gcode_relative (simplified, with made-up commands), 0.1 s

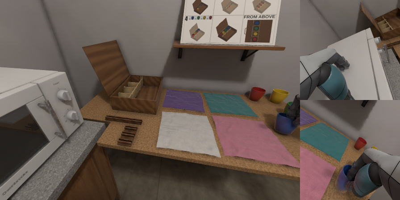R 501 -702 990, 0 -1 -100, 90 -44 0, 1, tips 22 51 152, 30 70 154, 6 76 154. L 495 428 1213, 0 0 -100, -100 0 0, 119, tips 21 14 152, 30 -130 154, 6 -130 154. Base. Head -12 31. Camera 247 -18 1328, 84 -17 -52, -20 -98 0

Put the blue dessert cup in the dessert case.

T1 G91 G1 X0.0 Y0.0 Z3.6 A0.0 B0.0 C-0.5 S0.0
